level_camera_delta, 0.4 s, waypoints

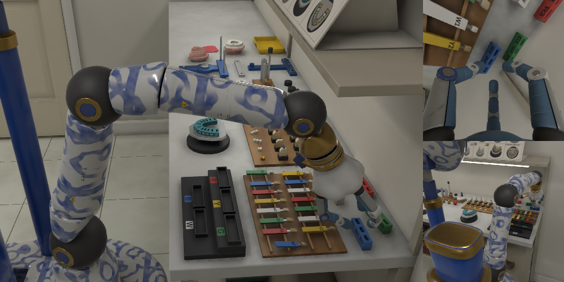R 272 539 632, 52 86 4, 85 -52 7, 34, tips 0 -25 146, 22 13 147, -21 13 147. Base. Camera 596, 0 52 86, 100 0 0

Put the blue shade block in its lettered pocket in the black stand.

R512507499500500499501i500500500m500500500 B500500500
